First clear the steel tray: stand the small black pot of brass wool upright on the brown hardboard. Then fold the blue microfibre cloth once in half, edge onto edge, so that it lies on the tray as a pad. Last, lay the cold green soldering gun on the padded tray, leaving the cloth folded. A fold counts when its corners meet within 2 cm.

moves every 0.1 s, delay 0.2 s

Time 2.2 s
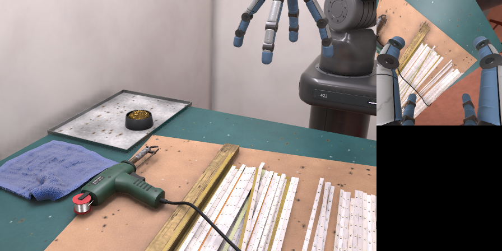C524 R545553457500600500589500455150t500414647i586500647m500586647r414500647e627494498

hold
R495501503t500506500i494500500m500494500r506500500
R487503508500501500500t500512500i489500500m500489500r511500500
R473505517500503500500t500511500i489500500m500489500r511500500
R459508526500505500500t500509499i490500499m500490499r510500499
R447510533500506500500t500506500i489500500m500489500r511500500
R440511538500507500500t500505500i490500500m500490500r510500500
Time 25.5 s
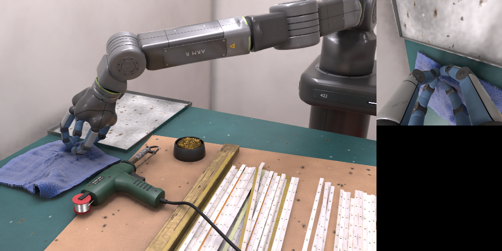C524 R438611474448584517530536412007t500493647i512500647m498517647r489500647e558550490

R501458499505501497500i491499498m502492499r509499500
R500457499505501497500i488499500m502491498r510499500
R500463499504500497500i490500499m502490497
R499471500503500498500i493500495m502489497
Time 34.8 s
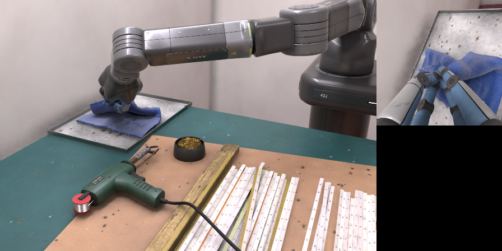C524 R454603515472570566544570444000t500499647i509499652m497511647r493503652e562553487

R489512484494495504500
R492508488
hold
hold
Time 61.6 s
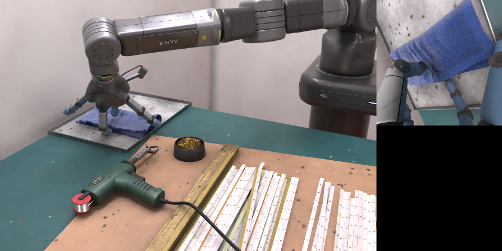C524 R453611502494590543484542411041t500471646i615500629m500528646r391500634e543551507

Rt500504500m500496500
Rt500504500m500496500
Rt500504500m500496500
Rt500504500m500496500
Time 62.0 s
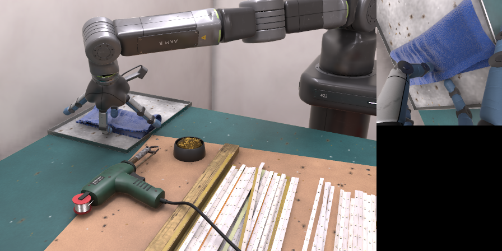C524 R453611502494590543484542411032t500476646i615500629m500524646r390500633e543551507

Rt500504500m500496500
Rt500504500m500496500
Rt500504500m500496500
Rt500504500m500496500
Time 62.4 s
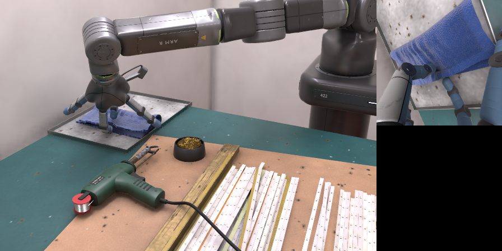C524 R453611502494590543484542411023t500481646i615500629m500520646r390500633e543551507

Rt500504500m500496500
Rt500504500m500496500
Rt500504500m500495500
Rt500504500m500495500
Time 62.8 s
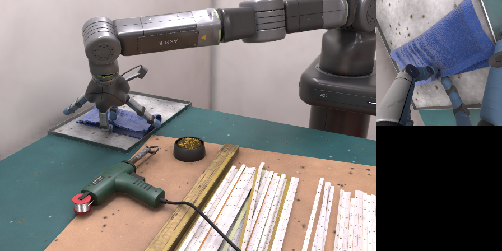C524 R453611502494590543484542411014t500485646i615500629m500515646r390500633e543551507

Rt500504500m500495500
Rt500504500m500495500
Rt500504500m500495500
Rt500505500m500495500
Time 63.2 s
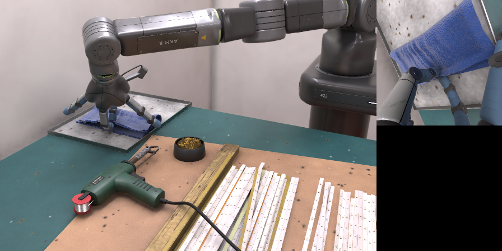C524 R453611502494590543484542411004t500490646i615500629m500510647r390500633e543551507

Rt500506499m500494499
Rt500507499m500492500
Rt500507496m500490495r496500496
Rt500518489i497500503m500474484r498500498
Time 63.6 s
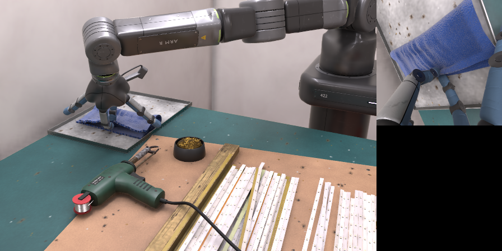C524 R453611502494590543484542411001t500492648i615500629m500509649r390500633e543551507

Rt500528481i494500505m500462470r501500501
Rt500530479i492500506m500459466r504500503
R500501500i493500505r505500504
Ri494500505r505500504
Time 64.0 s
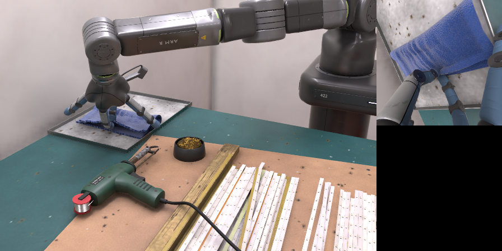C524 R453611502494590543484542411000t500493648i611500632m500508649r392500635e543551507

R500502500i493500504r505500504
R500502500i493500504
R500502500i493500504
R500502500t500527482i493500504m500462471
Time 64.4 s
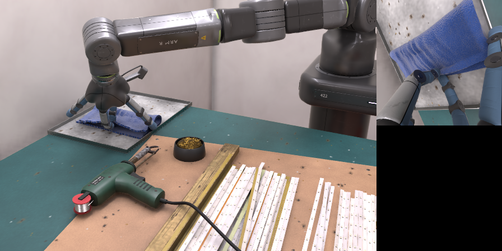C524 R453611502494590543484542411000t500493648i603500638m500508649r397500639e543551507

Rt500528481i493501504m500461469
Rt500529480i493501504m500460467
Ri493501504
hold
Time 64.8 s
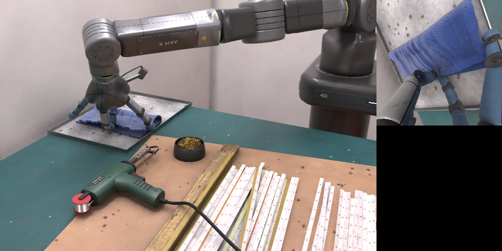C524 R454612502495590543484542411000t500494648i599499640m500508649r401500641e543551507

Ri493501504
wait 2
R497499500499501502500
R497496500497502502500
R495494499495503502500
R494493498493504502500
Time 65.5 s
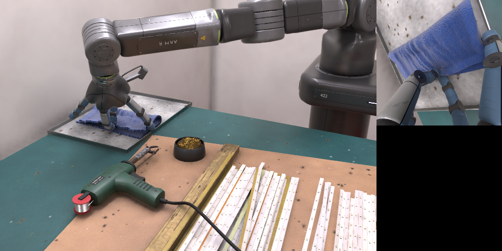C524 R454612502495590543484542411000t500494648i598499641m500508649r401500641e542551507

R493494498491505502500t500524485i495500502m500466475r499500499
R493495498490506502500t500518490i496500502m500474484r500500499
R493496498490506502500t500516491m500477486
R494497499491505502500i498500501r497500498
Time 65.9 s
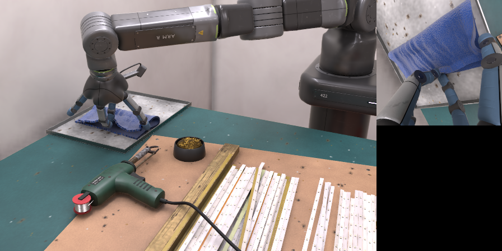C524 R452610502495593538480536409000t500494648i592500644m500508649r401500641e542550509

hold
R497499500496502501500
hold
R499500500
